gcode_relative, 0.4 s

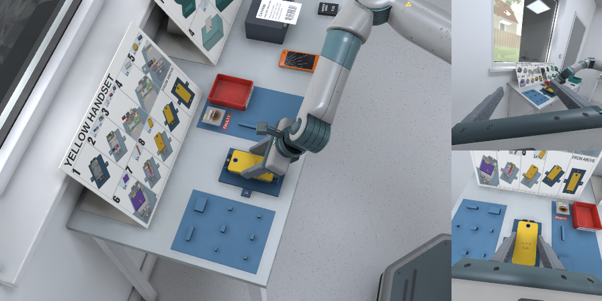R 685 -100 56, 56 -3 -83, -6 -100 0, 58. L 471 464 287, 72 -69 -7, -66 -71 27, 128. Base. Camera 444 546 1407, 20 -43 -88, -96 -26 -10

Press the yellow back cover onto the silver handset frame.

T1 G91 G1 X0.1 Y0.7 Z9.5 A0.1 B0.2 C0.1 S72.6
T2 G91 G1 X1.0 Y0.0 Z-0.5
